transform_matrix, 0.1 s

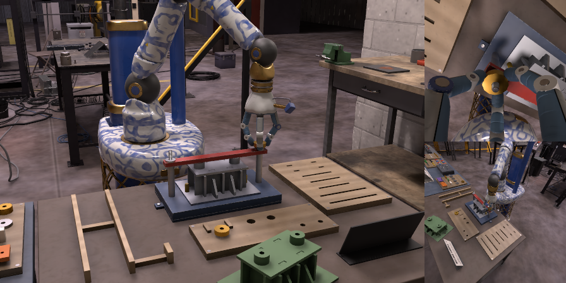R 390 256 969, 0 -1 -100, 3 -100 1, 29, tips 0 -23 146, 22 9 147, -15 13 145. Base. Camera 1465 -283 1388, -89 33 -33, 35 94 0
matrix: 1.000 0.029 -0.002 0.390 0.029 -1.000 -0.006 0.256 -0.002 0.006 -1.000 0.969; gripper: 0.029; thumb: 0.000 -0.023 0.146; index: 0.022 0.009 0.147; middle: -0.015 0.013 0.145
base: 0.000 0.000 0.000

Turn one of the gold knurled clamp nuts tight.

matrix: 0.979 -0.206 0.006 0.391 -0.205 -0.979 -0.006 0.257 0.007 0.005 -1.000 0.971; gripper: 0.014; thumb: 0.000 0.003 0.132; index: -0.015 -0.007 0.123; middle: 0.012 -0.009 0.122
